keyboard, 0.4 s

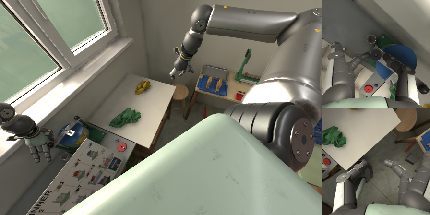R 98 444 522, -13 97 22, 85 0 53, 37, tips 0 -28 145, 23 102 129, 0 26 146, -23 102 129. L -626 618 161, -26 96 -8, -20 3 98, 30, tips 0 25 145, 23 -86 142, 0 -23 146, -23 -87 142. Base. Camera 835, 0 84 55, 100 0 0

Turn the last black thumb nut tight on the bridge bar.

R> x1 L> a3 f2 w1 q38 index 0 -13 -11 ring 0 -9 -7
